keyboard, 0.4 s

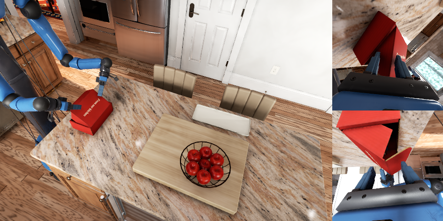R -533 937 857, 35 71 62, -92 13 37, 73. L -420 992 1020, -18 66 -73, 27 -68 -68, 42. Base. Camera 1123, 3 75 67, 100 -4 0

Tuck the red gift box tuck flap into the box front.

R> d22 f8 w65 k7 e1 j5 x3 L> x1
